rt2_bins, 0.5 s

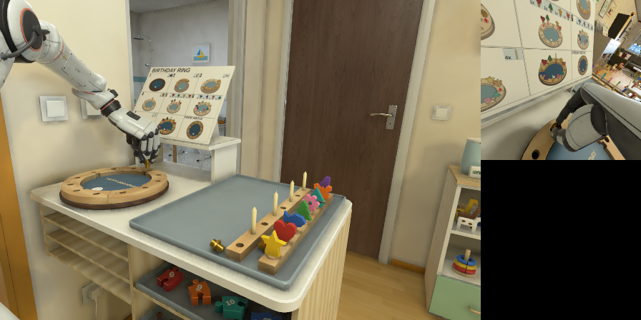R 706 381 87, 23 13 -97, 50 -87 0, 2, tips 22 50 176, 23 82 178, 10 64 89, -14 61 80, -31 59 72. Base. Camera 53 -385 326, 84 49 -24, 51 -86 4

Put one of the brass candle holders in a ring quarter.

0 132 128 124 128 128 128 255 128 125 129 127 132 129 128 127 130 128 127 131 128 127 131 128 128 128
